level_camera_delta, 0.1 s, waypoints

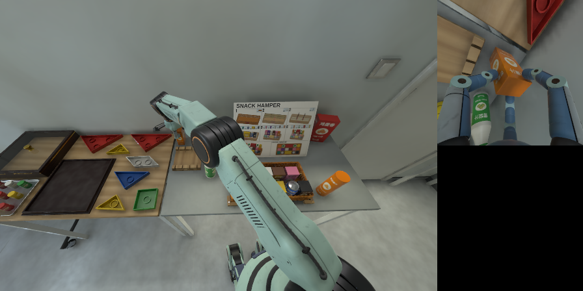R -222 583 579, -1 94 35, -5 -35 93, 46, tips 0 -32 146, 29 16 147, -24 13 146. Base. Camera 1490, 0 78 63, 100 0 0

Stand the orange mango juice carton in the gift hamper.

R500499500500500500483t500513496i482491493m516491493 B500500500
